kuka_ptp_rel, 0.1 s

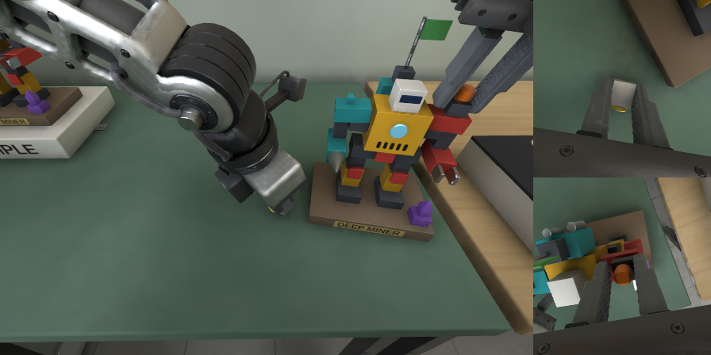R joints 137 45 -106 111 -62 86 -113, 390 -153 175, 21 7 -97, -5 -99 -9, 23. L joints 130 26 -121 129 -85 47 53, 355 27 21, 26 -26 -93, -71 -71 0, 19. Torso joints 222. Base. Head 8 45. Camera 121 12 298, 70 10 -70, 14 -99 0

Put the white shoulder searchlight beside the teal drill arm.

R: PTP_REL {A1 -0.01, A2 0.06, A3 0.01, A4 -0.16, A5 -0.01, A6 0.11, A7 -0.18}
L: GRIP(8.1)
